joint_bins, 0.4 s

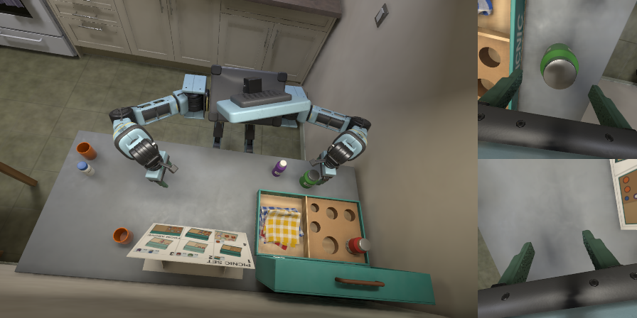R joints 139 59 -69 97 -69 109 -36, 507 -320 185, 2 24 -97, 99 -14 -1, 72. L joints 148 70 -82 115 -72 111 -46, 436 362 146, 0 0 -100, -100 8 0, 98. Torso joints 226. Base. Camera 853 -147 1111, -43 12 -90, -1 99 13

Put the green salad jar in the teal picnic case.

128 128 128 128 128 128 128 167 128 132 129 131 129 129 127 228 128 128 128 128
